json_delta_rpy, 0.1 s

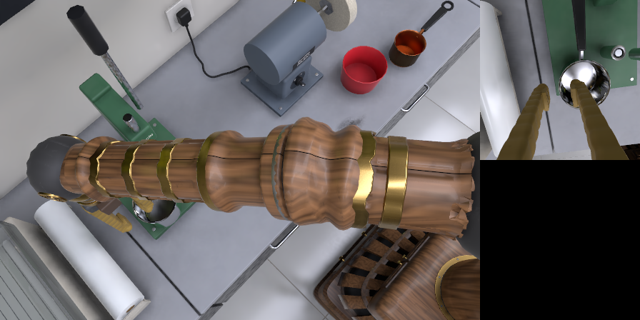R 753 495 135, 0 0 -100, 0 -100 0, 40. Camera 425 416 968, 28 -20 -94, -70 -71 -5

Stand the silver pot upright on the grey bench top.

{"arm": {"position": {"x": -0.4, "y": -0.3, "z": -14.1}}}
